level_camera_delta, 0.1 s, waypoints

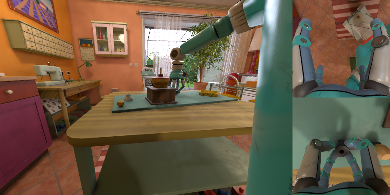R 183 109 600, 0 100 0, -83 0 55, 21, tips 0 -17 122, 18 0 122, 0 17 123, -16 0 123. L -294 -280 82, 0 100 0, 71 0 71, 126, tips 0 73 123, 73 0 123, 0 -73 123, -73 0 123. Base. Head -45 14. Camera 926, 0 24 97, 100 0 0

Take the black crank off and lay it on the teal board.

R500509501500499499485t500519488i471501480m499470479r529501479 L500500499500500500500 B500500500 E504498
